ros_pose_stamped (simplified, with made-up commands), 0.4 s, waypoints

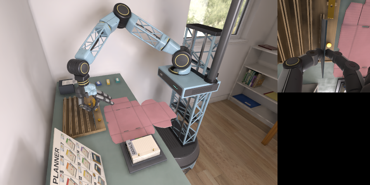R 725 88 115, -11 1 -99, -99 -2 11, 1, tips 0 -13 176, 30 125 157, 0 11 179, -30 125 157. Base. Camera 728 865 717, -31 -78 -55, -94 35 3
pose: {position: {x: 0.7254, y: 0.0882, z: 0.1148}, orientation: {x: 0.713, y: -0.699, z: -0.041, w: 0.036}}
gripper: {position: 0.0010}
thumb: {thumb_x: 0.0000, thumb_y: -0.0133, thumb_z: 0.1761}
index: {index_x: 0.0303, index_y: 0.1249, index_z: 0.1566}
middle: {middle_x: 0.0000, middle_y: 0.0109, middle_z: 0.1786}
ring: {ring_x: -0.0303, ring_y: 0.1248, ring_z: 0.1566}
base: {forward: 0.0000, left: 0.0000, turn_left: 0.000}

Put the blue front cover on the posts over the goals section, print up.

pose: {position: {x: 0.7256, y: 0.0882, z: 0.1168}, orientation: {x: 0.713, y: -0.699, z: -0.041, w: 0.036}}
gripper: {position: 0.0000}
thumb: {thumb_x: 0.0000, thumb_y: 0.0068, thumb_z: 0.1651}
index: {index_x: 0.0303, index_y: 0.1179, index_z: 0.1626}
middle: {middle_x: 0.0000, middle_y: -0.0209, middle_z: 0.1604}
ring: {ring_x: -0.0303, ring_y: 0.1178, ring_z: 0.1626}
